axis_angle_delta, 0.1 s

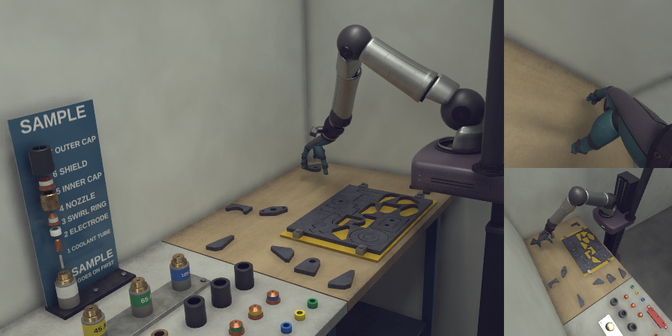R 606 -128 59, -1 1 -100, 97 -25 -1, 89, tips 15 -6 124, 23 99 126, 7 99 125, -10 40 66, -21 39 59. Base. Camera -361 1495 723, 58 -75 -33, -80 -59 -6

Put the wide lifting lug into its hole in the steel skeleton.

position: 3.8 -6.2 0.1; rotation: -0.04 -0.03 -1.00 8.8; gripper: 9.0; thumb: 0.0 0.0 0.0; index: 0.0 0.1 0.0; middle: 0.0 0.1 0.0; ring: 0.0 0.0 0.0; little: 0.0 0.0 0.0
base: 0.0 0.0 0.0
